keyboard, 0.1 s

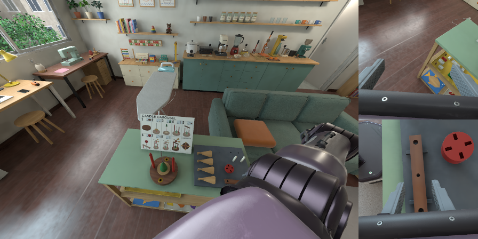R 433 789 288, -50 87 4, 8 0 100, 44. L -414 526 -154, -45 56 70, 78 -13 61, 110. Base. Head -34 43. Camera 873, 1 69 73, 100 -1 0

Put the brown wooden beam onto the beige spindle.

R> a4 f8
